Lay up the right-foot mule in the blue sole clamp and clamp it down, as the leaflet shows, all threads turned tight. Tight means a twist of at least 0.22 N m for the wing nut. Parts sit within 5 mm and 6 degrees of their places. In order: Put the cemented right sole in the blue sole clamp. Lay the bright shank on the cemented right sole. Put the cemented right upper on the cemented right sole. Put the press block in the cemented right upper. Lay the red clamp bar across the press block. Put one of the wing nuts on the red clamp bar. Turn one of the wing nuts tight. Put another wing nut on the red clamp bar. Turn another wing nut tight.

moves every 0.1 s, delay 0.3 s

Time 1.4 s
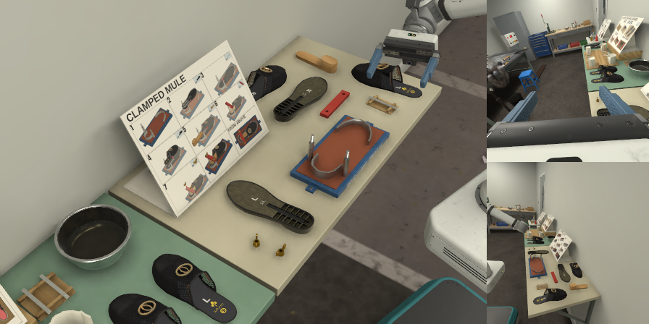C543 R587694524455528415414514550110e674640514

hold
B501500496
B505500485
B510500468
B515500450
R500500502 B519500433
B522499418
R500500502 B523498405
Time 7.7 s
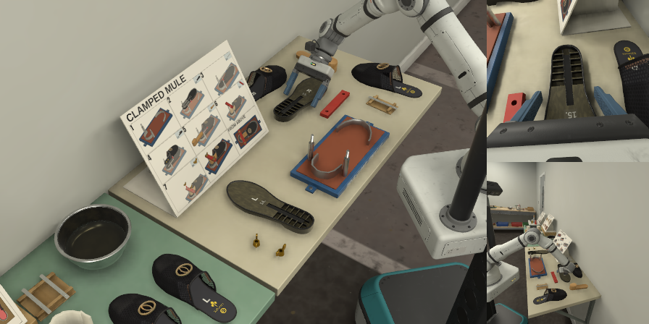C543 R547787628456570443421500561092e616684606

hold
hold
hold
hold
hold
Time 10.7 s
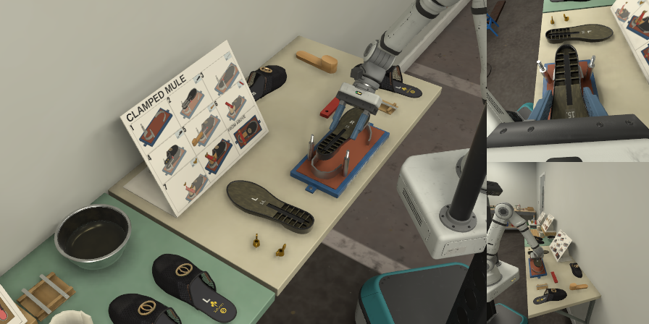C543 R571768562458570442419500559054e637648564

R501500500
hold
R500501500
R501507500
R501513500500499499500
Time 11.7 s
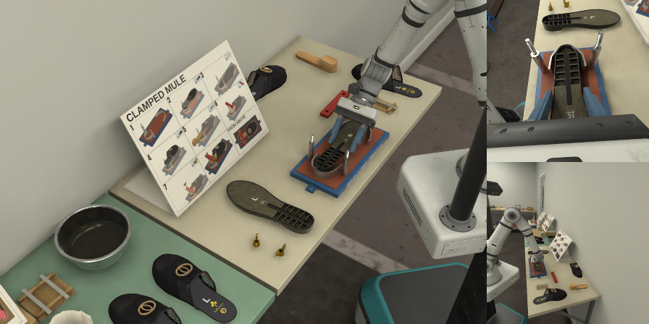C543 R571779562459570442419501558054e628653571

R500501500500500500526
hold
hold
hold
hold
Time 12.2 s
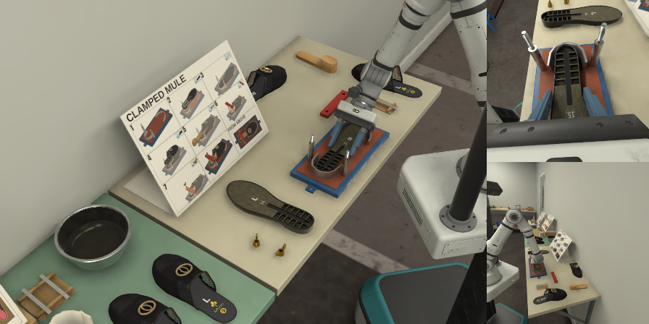C543 R571782562459570442419501558057e625655573

hold
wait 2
R502487503
R505475506500501500460
R508473510501505498460
R510478514501510495460
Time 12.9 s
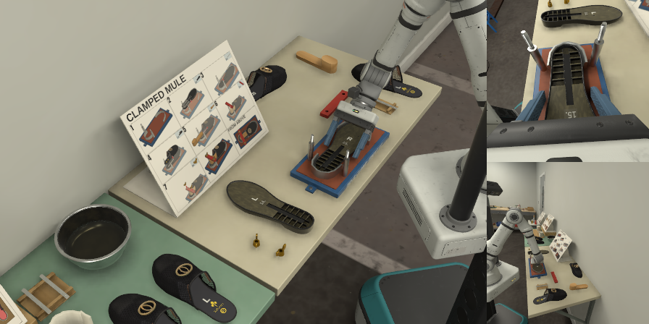C543 R571781562459570442418501558080e627654572

R512487519502514494460
R514494522502516494462
R514498523502517494500
R514499523502518493500
R515500523502518494500
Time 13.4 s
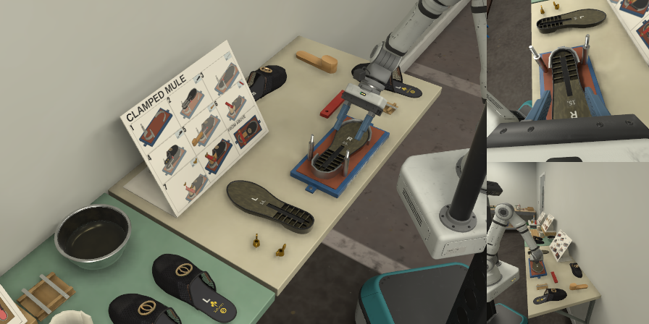C543 R576770569456574449427504569055e638647566

R516500523502518494500
R515500524502518494500
R515500523502518495500
R516501523502518496500
R516501524502519496500
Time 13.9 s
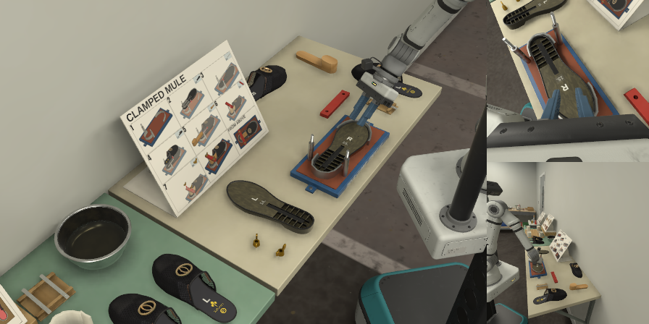C543 R584770582450581468455508589026e647644562

R516501524502519495500
R516500524501518495500
R516500524501518496500
R517501524502519497500
R517501524502519497500
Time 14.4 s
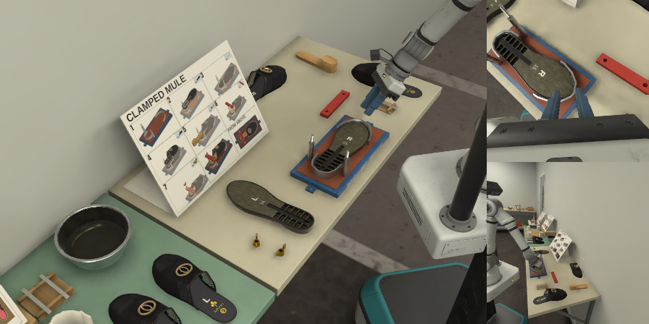C543 R592770595450586488489507599026e653642559

R517501524502519498500
R517502524502519498500
R518503524501519498500
R518504524501519498500
R517505525502519498500
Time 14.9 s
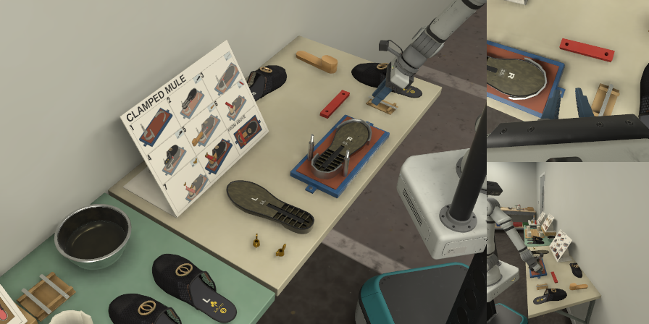C543 R602770608454588508525504597026e656642558

R516509523502517499500
R514512519502514499500
R510512512501509498500
R504509504
R501505500
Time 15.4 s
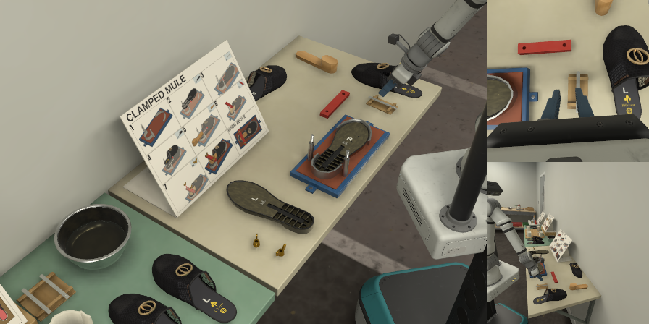C543 R611773621462589525556501583026e656643561

hold
hold
hold
hold
R498505502
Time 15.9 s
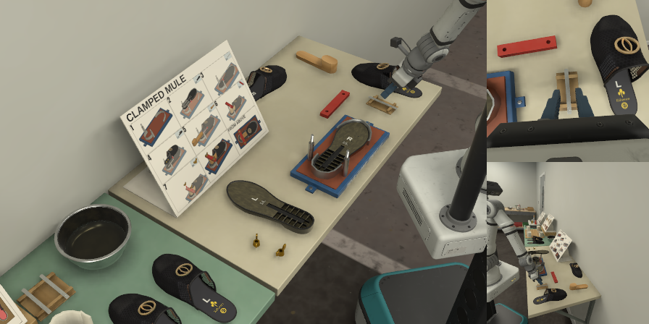C543 R614778624466590528563499578026e655644566

R496510503
R495514503
R496514503
R497513502
R498511502
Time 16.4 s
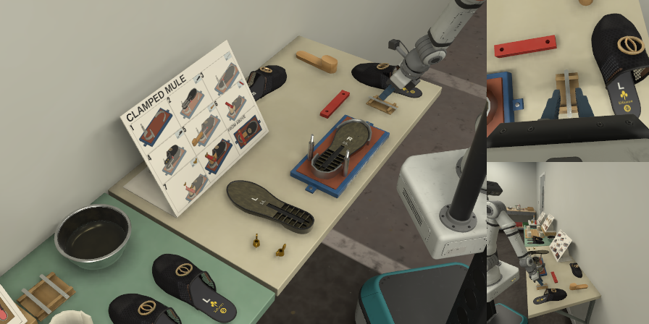C543 R613781625466590528563499578026e653645568

R499506501
R500502500500501500500
hold
R500500500500500500474
hold
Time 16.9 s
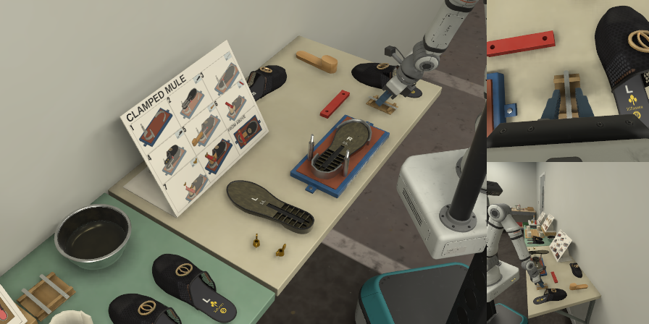C543 R611786625466590528563500578026e649648575

hold
hold
hold
hold
hold
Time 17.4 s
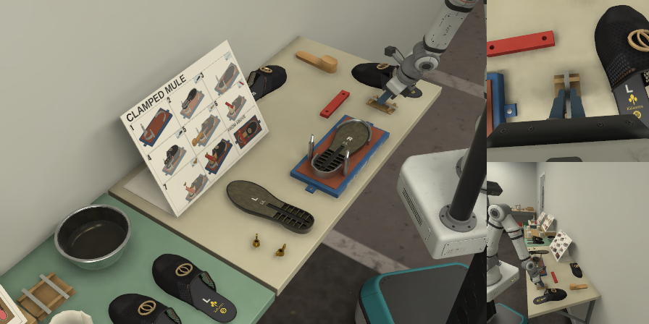C543 R611786625466590528563500578008e649648575

hold
R500494500
R500488500
R500484499
R499483497500498500500
R492486488500491500500
R484491478500485500500
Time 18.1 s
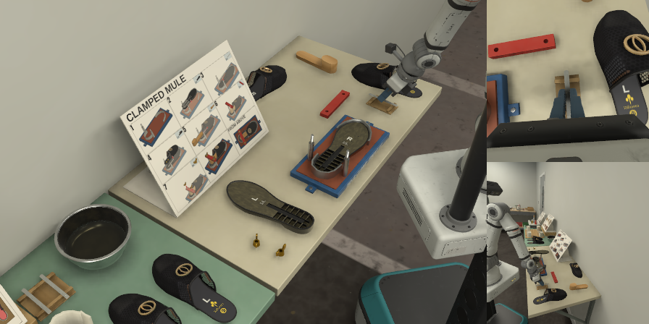C543 R611783625466590528563499578007e650647573

R480494472500482500500
R480496471500481501500
R480496471500481501500
R480497472500481501500
R481497472500481501500
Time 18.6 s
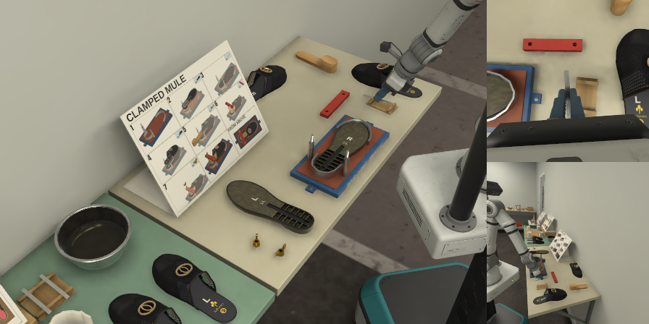C543 R604777616460589521544499590007e653644564

R481497472499481501500
R481497471499481501500
R481498471500481501500
R481498472500481501500
R482498472499481500500
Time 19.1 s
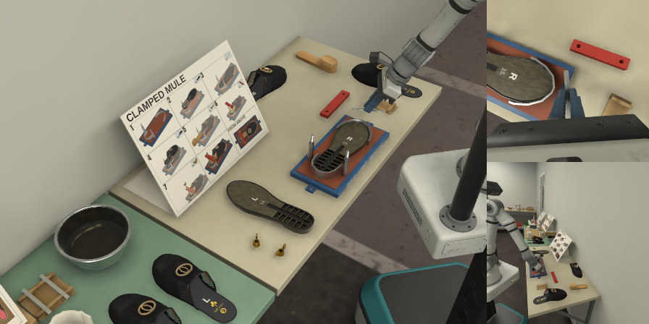C543 R594775600454589505510499600007e651643560

R482499471499481500500
R482499471500481501500
R482499472500482501500
R482499472499482501500
R482499471499481501500
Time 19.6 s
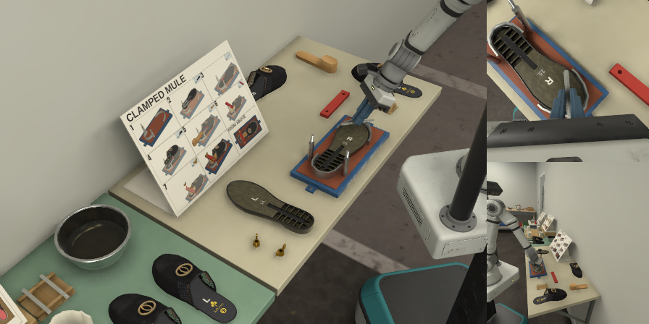C543 R584775585455589488474500596007e648643558

R482498472499481501500
R483499472499481500500
R483499472499481500500
R484499473499482501500
R485499475499483501500
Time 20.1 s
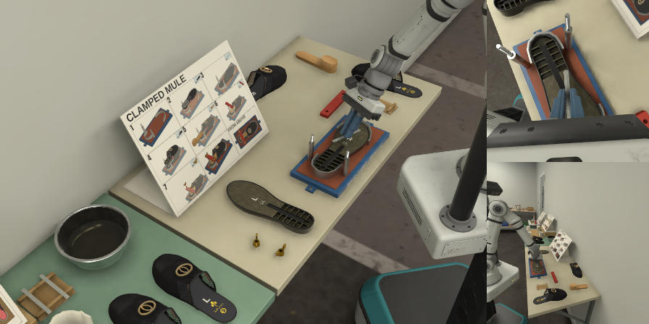C543 R574774569461588472442500581007e641645557

R488500480500486501500
R491500485500490500500
R496499492
hold
R500500500
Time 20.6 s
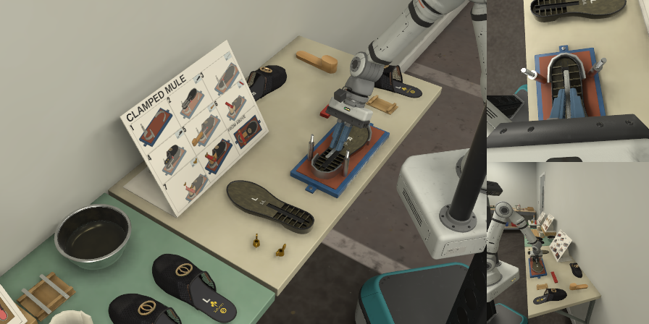C543 R566774556471588461420500560007e634647556

hold
R500501500
R500505500501499499500
R499510500503499498500
R499511500
R500508500
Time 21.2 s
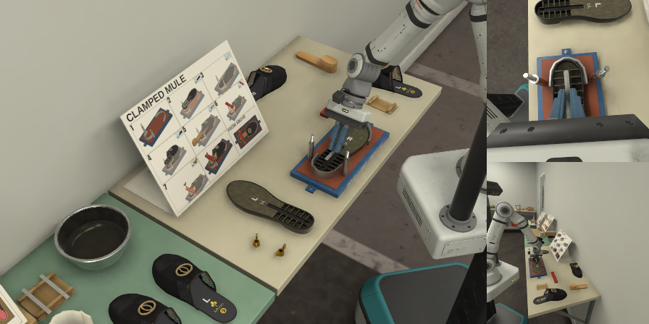C543 R565774555472587461419500558007e632647556

hold
R500501500500500500512
hold
R500500500
hold
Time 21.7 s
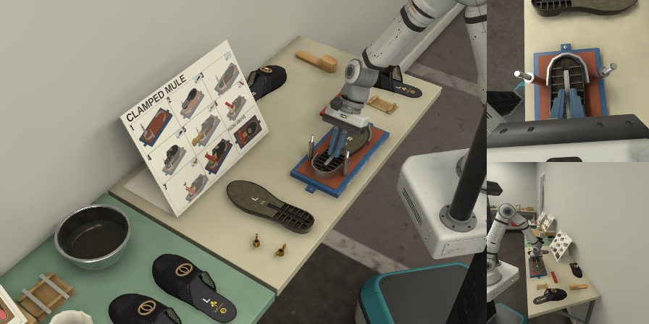C543 R565779555474589463418500557007e629649556

hold
hold
R501487502
R500475506
R493478522498501502500
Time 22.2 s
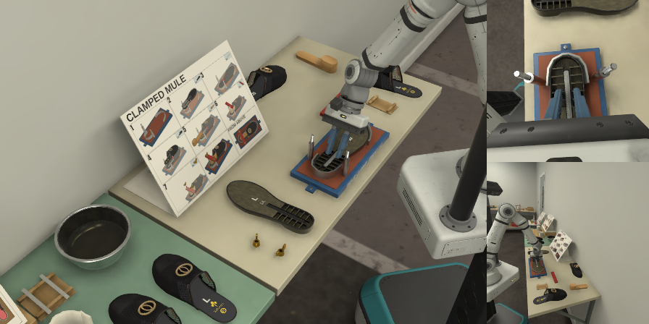C543 R565779555474589463418500557019e629649556

R484489539496501503500
R479496550495501503500
R480497550496500503500
R480498549496500503500
R478499550495501503500
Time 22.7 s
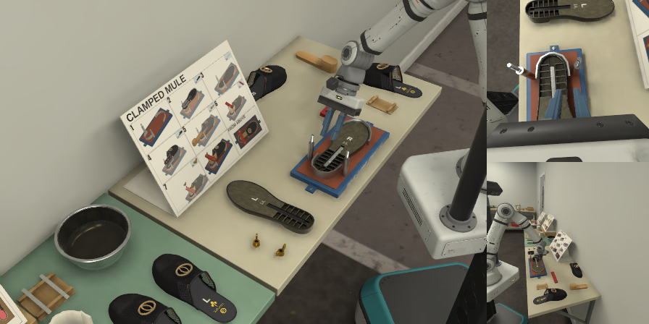C543 R559770570470586458419500558019e630649562

R478500551495501504500
R479499550496501504500
R480499549496502503500
R479499549496502503500
R479499550496501504500
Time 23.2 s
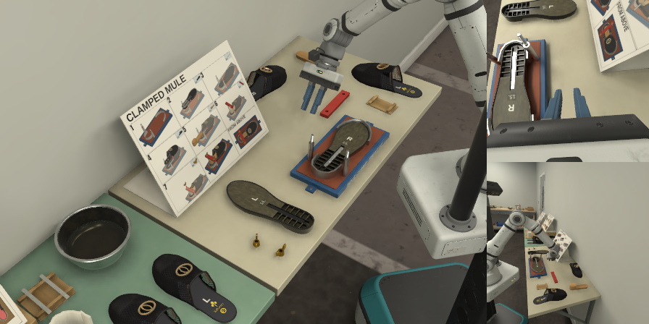C543 R549770595465581452419500559019e623658576

R479499550496501504540
R479499550496501504540
R479499550496501504540
R479499550496501504540
R479499549496502504540
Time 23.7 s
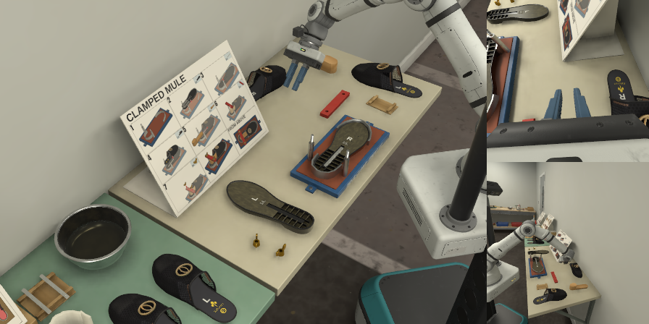C543 R537769622460574446420501561019e616673594

R480499545496502504540
R483499539496501503540
R488499527497501503540
R492499517499501502537
R496498508
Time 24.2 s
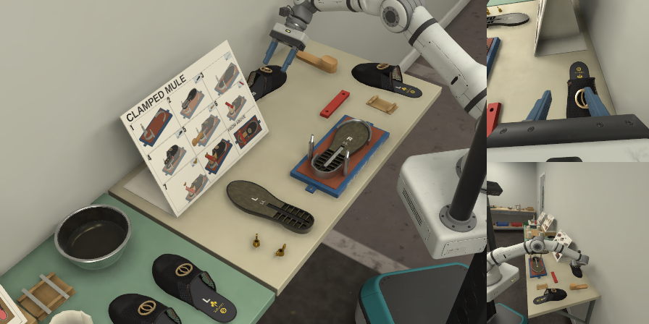C543 R526769648454567442422501562062e610699611

hold
hold
hold
R498508497
R496517495
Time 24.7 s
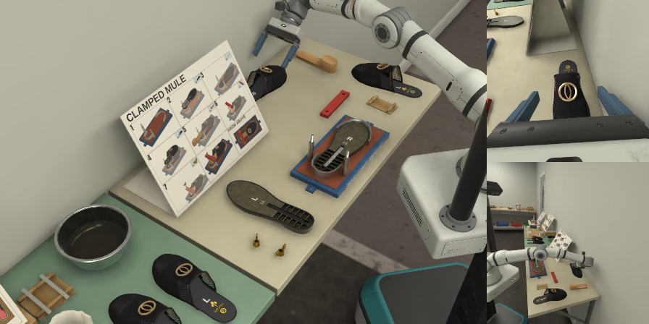C543 R523769655453565441422500563104e608715617

R495523493
R494523493
R495519493
R497515495
R498512496
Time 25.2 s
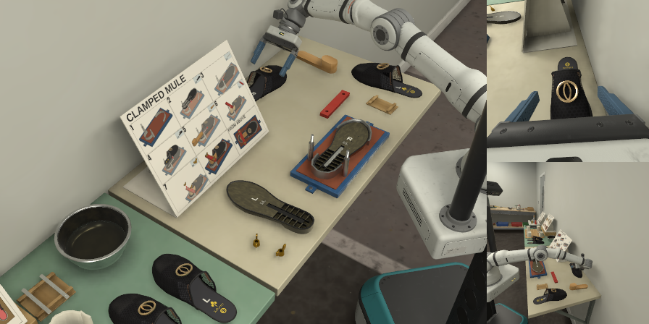C543 R521778652452565441422500563104e606717616

R498510497
hold
R500501500
R500499500499500500460
R500500500499500500460
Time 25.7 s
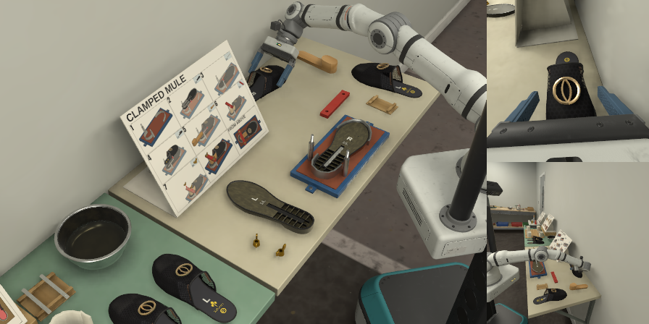C543 R520784650452565441422500563104e605718616

R500500500500500500460
R500500500501500500460
R500500500500500500460
R500499500500500500460
R500499500500500500490
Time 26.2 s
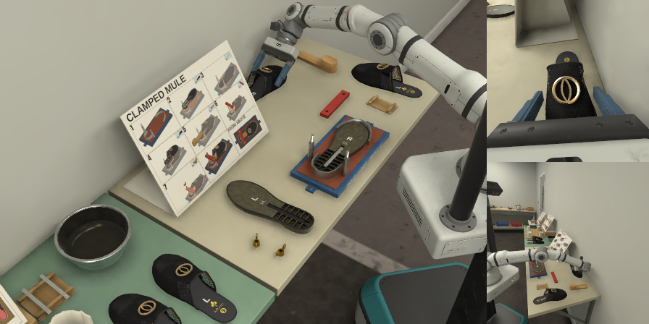C543 R520784650452565440422500563083e605719616

R500500499500500500490
R500500499500500500490
hold
hold
hold
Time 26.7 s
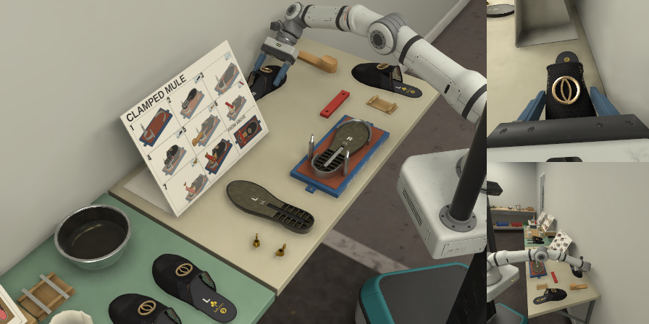C543 R520784650452565441422500563077e605719616

hold
R500487500
R500472500
R501458500
R501452498
R504450493
R510452485
R518462474499499500500
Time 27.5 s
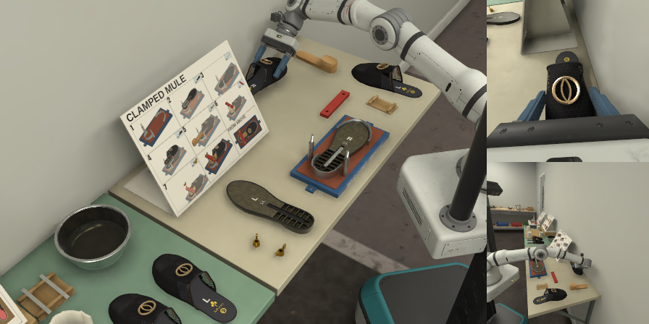C543 R520773650452565441422500563077e606714615

R525475463
R528486457500499500500
R530492455500499501500
R531497455499498500500
R531500456
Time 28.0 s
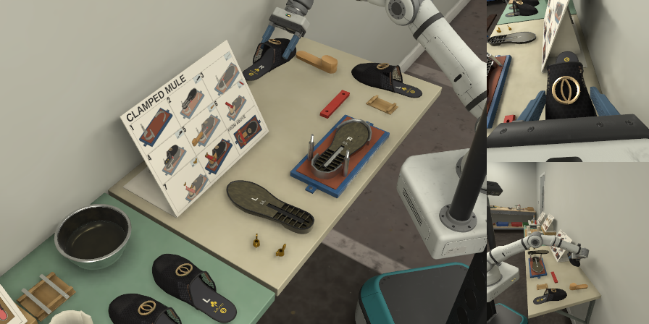C543 R527752640452564440422501562077e612687606

R530500455499499500500
R531500455
R531500455500498500500
R530500455499498500500
R530500455499498500500
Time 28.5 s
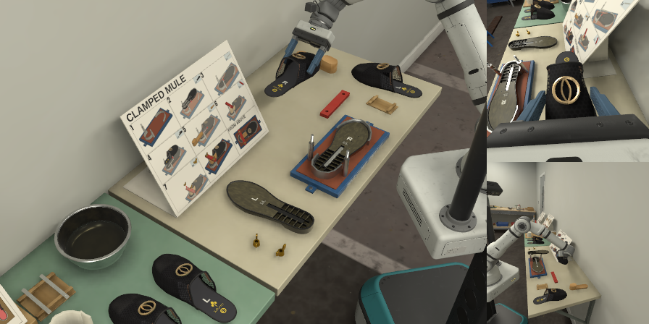C543 R544750615453563439421500561077e624664590

R530500455
R530500455499499500500
R530501456
R529507458499499500500
R526516461499498500500
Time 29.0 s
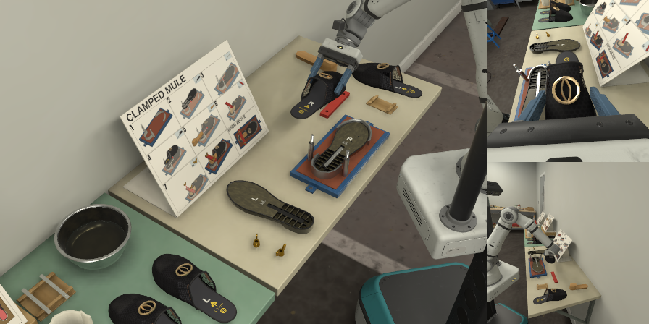C543 R560749590453562437420500560077e636651575

R517530474
R509541487
R503539496
R501528499
R501514500
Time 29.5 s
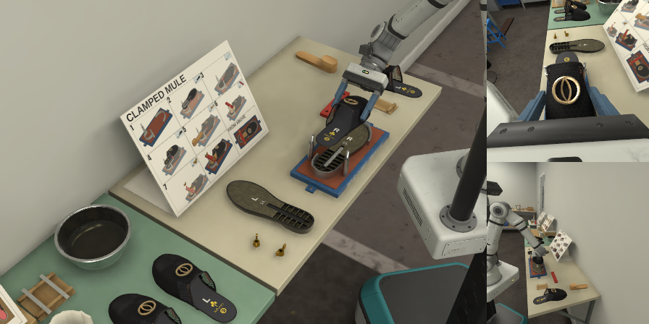C543 R575757569454561436419500558077e642647566

hold
hold
hold
R499506500
R499512500
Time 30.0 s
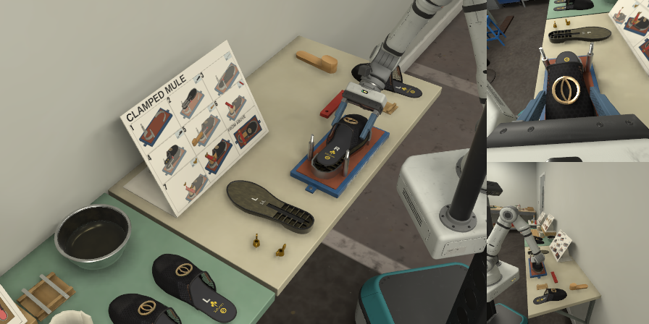C543 R576769568455561435419501558077e634651574

R499512500
R500508500
R500504500
R500501500500500500518
R500501500
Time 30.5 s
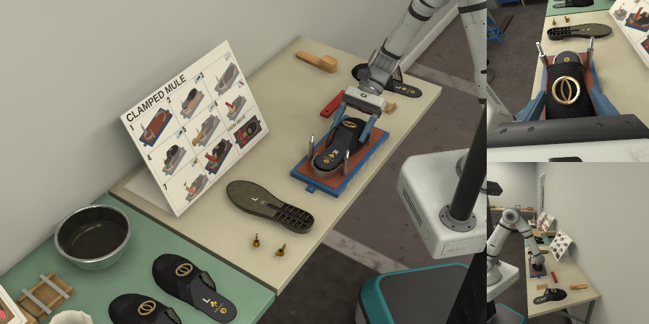C543 R575773568455561435419501558077e632653576

hold
hold
hold
hold
R503487503
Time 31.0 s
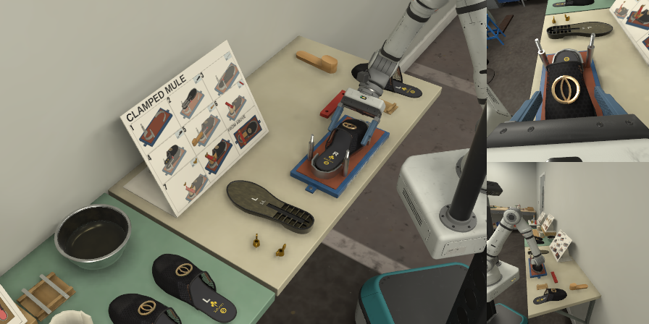C543 R575774568455561435418501558095e631654577

R505474507
R506468513500502500500
R505471520501506500466
R502484528501511499500
R499497535501516499500
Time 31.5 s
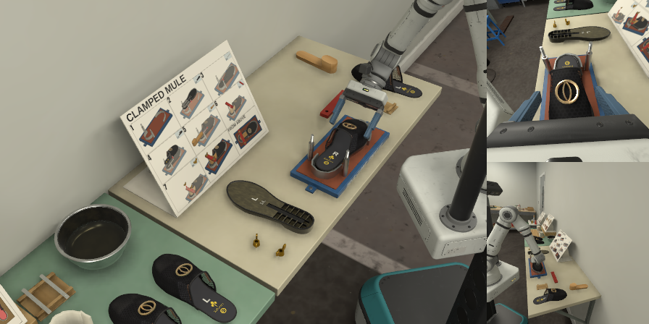C543 R577767570454561436419501558095e635651574

R497504540501518498500
R498505540502519498500
R499506539502519498500
R498506539502519498500
R498507540501519498500
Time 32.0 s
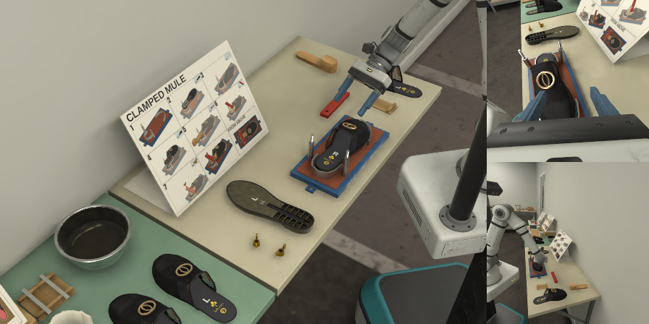C543 R577762588441564450436501577073e643648573

R499506540501519498500
R500506540502519498500
R500506540502519498500
R499506540501520498500
R499505540500520498500
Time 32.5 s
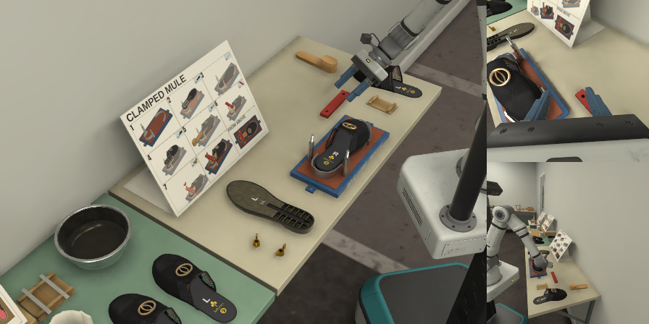C543 R576766610430567475468501595061e645650577

R501505539500519497500
R501506539501519497500
R500506540501519498500
R501505540500519498500
R502505540500519498500
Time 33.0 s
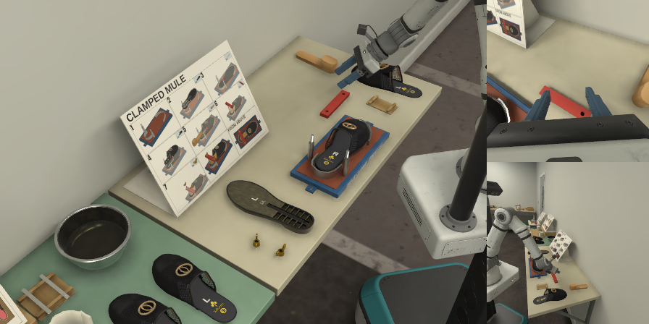C543 R576769632429571502503501600061e644652582

R501506539500519498500
R501506538500519498500
R501505539499519497500
R502505538499519498500
R502505536500518498500
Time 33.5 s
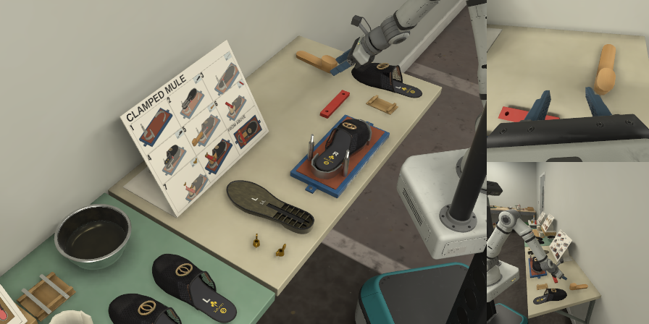C543 R577773653437573526538500592061e642655587

R501504529500514498500
R500502520500510499500
R501500510500506500500
R501499503
hold
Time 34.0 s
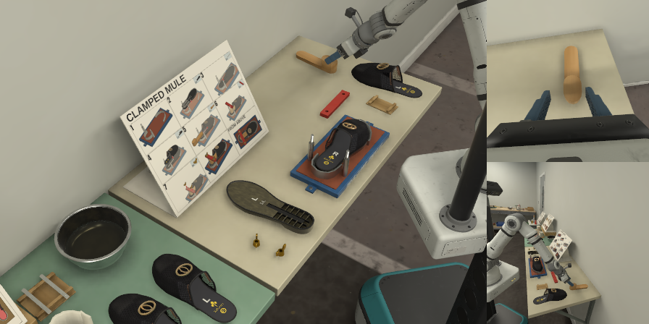C543 R578776672451576542565499576061e637660593

hold
R496508503
R493517506
R492520507
R494516505
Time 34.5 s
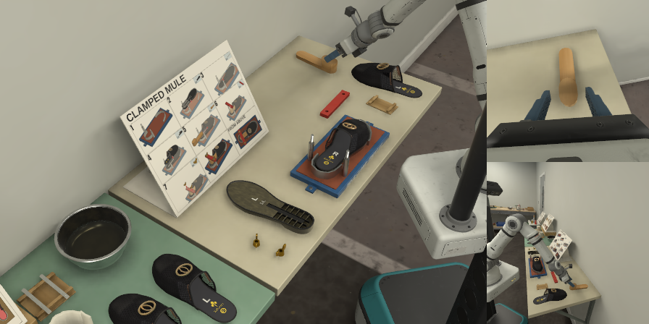C543 R578776673452576544567499574061e637661594

R496513503
R497511503
R499507502
hold
hold
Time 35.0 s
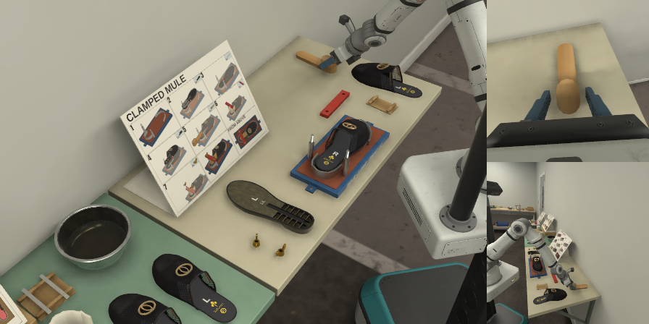C543 R574785676452576544567500574061e632667599

R500499500500500500460
R500500500500500500460
R500500499500500500460
R500500499500500500460
R500499500500500500460
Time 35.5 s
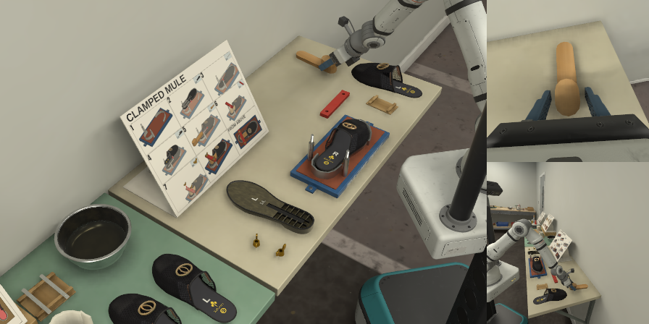C543 R574786677452576544567500574054e632668600

hold
hold
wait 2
R500490500
R500480500
R500471499
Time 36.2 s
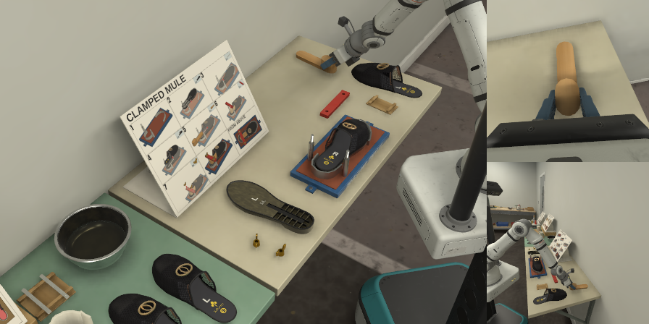C543 R574786676452576544567500574037e632668600

R499467497
R497466487499504500500
R496468475498509500500
R493472463498513501500
R492478455498515502500
